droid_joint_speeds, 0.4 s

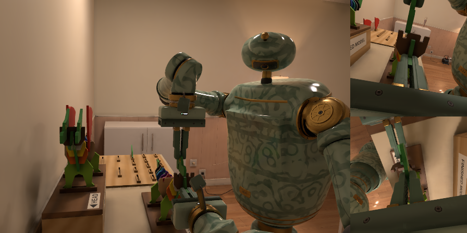R joints 109 -11 -78 67 -133 129 -48, 470 115 254, 0 0 -100, 98 -18 0, 6. L joints 38 41 -28 91 -72 94 -111, 462 143 160, -17 -98 1, -98 17 0, 6. Torso joints 260. Base. Camera 745 693 428, -40 -91 -12, -92 40 4

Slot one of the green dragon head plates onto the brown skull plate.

[-0.12, 0.02, 0.06, 0.05, -0.12, 0.00, 0.00, 1.00, 0.00, 0.00, 0.00, 0.00, 0.00, 0.00, -0.01, 1.00, 0.001, 0.000, 0.000, 0.000]
